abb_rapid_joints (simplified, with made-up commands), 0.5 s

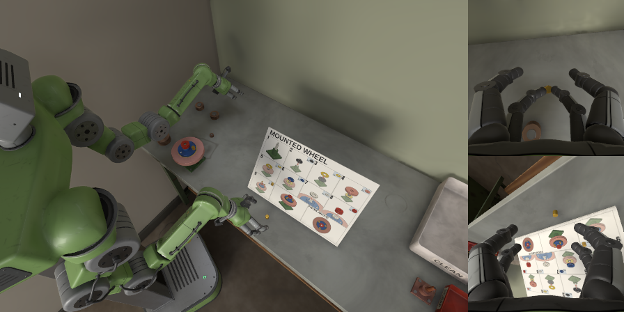R joints -5 -47 61 106 135 107 68, 453 -208 121, 54 -14 -83, 18 98 -5, 90, tips 19 -53 146, 18 53 146, -18 53 147, -18 -53 147. L joints 21 17 44 46 30 -82 104, 713 416 118, 60 12 -79, 20 -98 0, 73, tips 18 44 146, 18 -45 147, -18 -6 146, -18 17 150. Torso joints 739. Base. Camera 279 -509 1017, 22 53 -82, 87 -49 -8
T_ROB_R: MoveAbsJ [-5.3,-46.8,61.5,105.7,135.3,106.6,68.3], v10, fine, tool0;
T_ROB_R: g_MoveTo 89.8;
T_ROB_R: Set_thumb [18.6,-52.7,146.4];
T_ROB_R: Set_index [18.4,53.1,146.5];
T_ROB_R: Set_middle [-18.4,53.2,146.6];
T_ROB_R: Set_ring [-18.4,-53.2,146.7];
T_ROB_L: MoveAbsJ [21.2,16.8,44.0,46.1,30.1,-82.3,103.7], v10, fine, tool0;
T_ROB_L: g_MoveTo 72.9;
T_ROB_L: Set_thumb [18.2,44.2,146.4];
T_ROB_L: Set_index [18.4,-44.6,146.8];
T_ROB_L: Set_middle [-18.4,-6.4,145.8];
T_ROB_L: Set_ring [-18.4,17.2,150.3];
Set_torso [739.4];
Set_base [0.0,0.0,0.0];

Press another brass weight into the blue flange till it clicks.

T_ROB_R: MoveAbsJ [-5.6,-46.7,61.5,105.5,135.1,106.7,68.4], v200, fine, tool0;
T_ROB_R: Set_thumb [18.5,-53.2,146.4];
T_ROB_R: Set_index [18.4,53.9,146.4];
T_ROB_R: Set_middle [-18.4,53.6,146.4];
T_ROB_R: Set_ring [-18.4,-52.6,146.8];
T_ROB_L: MoveAbsJ [21.3,17.0,43.8,45.9,30.2,-82.1,103.5], v300, fine, tool0;
T_ROB_L: g_MoveTo 72.4;
T_ROB_L: Set_thumb [18.2,44.4,146.4];
T_ROB_L: Set_index [18.4,-44.6,146.9];
T_ROB_L: Set_middle [-18.4,7.3,139.0];
T_ROB_L: Set_ring [-18.4,2.2,145.1];
Set_base [-25.7,-144.1,7.6];
